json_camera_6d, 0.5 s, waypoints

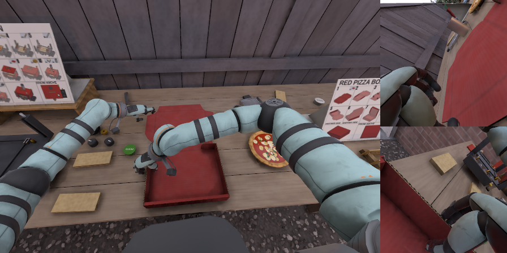R -156 166 530, -1 63 78, -100 7 -7, 30, tips 13 18 105, 17 60 105, 3 61 105. L -201 -47 678, 25 28 92, -87 48 9, 31, tips 13 -9 91, 13 -70 91, 5 -37 63. Base. Head -8 44. Camera 551, 2 -63 -78
{"right": {"position": [-0.156, 0.166, 0.530], "rotation": [0.098, 0.773, -0.626, -0.995, 0.067, -0.073], "gripper": 0.030, "thumb": [0.013, 0.018, 0.105], "index": [0.017, 0.060, 0.105], "middle": [0.003, 0.061, 0.105]}, "left": {"position": [-0.201, -0.047, 0.678], "rotation": [0.423, 0.827, -0.370, -0.870, 0.485, 0.088], "gripper": 0.031, "thumb": [0.013, -0.009, 0.091], "index": [0.013, -0.070, 0.091], "middle": [0.005, -0.037, 0.063]}, "base": [0.000, 0.000, 0.000], "head": [-0.138, 0.769]}

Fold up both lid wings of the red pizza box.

{"right": {"position": [-0.156, 0.178, 0.545], "rotation": [0.096, 0.775, -0.625, -0.995, 0.065, -0.073], "gripper": 0.029, "thumb": [0.013, 0.019, 0.105], "index": [0.017, 0.060, 0.105], "middle": [0.003, 0.061, 0.105]}, "left": {"position": [-0.202, -0.044, 0.681], "rotation": [0.424, 0.827, -0.369, -0.870, 0.485, 0.085], "gripper": 0.031, "thumb": [0.013, -0.009, 0.091], "index": [0.012, -0.069, 0.092], "middle": [0.005, -0.037, 0.063]}, "base": [0.000, 0.000, 0.000], "head": [-0.138, 0.769]}
